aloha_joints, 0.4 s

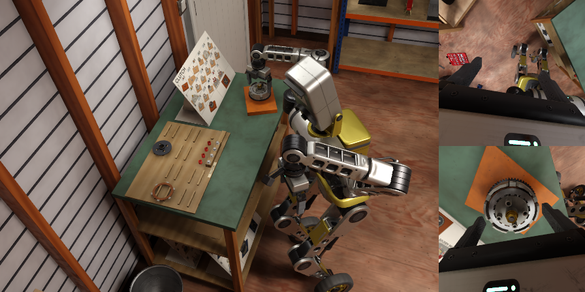R joints 92 139 -91 107 89 -92 114, 68 -601 108, 0 1 -100, -56 83 1, 110. L joints 7 143 28 94 -30 109 -154, 283 288 466, 0 0 -100, 0 -100 0, 110. Torso joints 366. Base. Camera 598 952 1527, -12 -65 -75, -95 29 -10
[0.115, 2.488, 0.493, 1.638, -0.532, 1.911, -2.685, 1.00, 1.607, 2.431, -1.584, 1.861, 1.554, -1.598, 1.983, 1.00, 0.366, 0.000, 0.000, 0.000]

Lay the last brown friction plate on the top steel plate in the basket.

[0.115, 2.487, 0.492, 1.638, -0.533, 1.911, -2.686, 1.00, 1.580, 2.426, -1.510, 1.862, 1.590, -1.646, 1.989, 1.00, 0.366, 0.000, 0.000, 0.000]
